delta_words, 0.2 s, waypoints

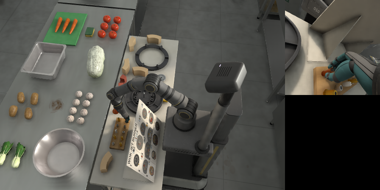R -132 1500 809, 0 100 0, 59 0 -81, 13, tips 13 26 104, 18 51 106, 3 52 105. Base. Camera 1560, -1 83 56, 100 1 0

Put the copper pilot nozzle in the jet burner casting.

R down 1 tipaway 0 close 8t500504500i500494500m500495500 B500499499
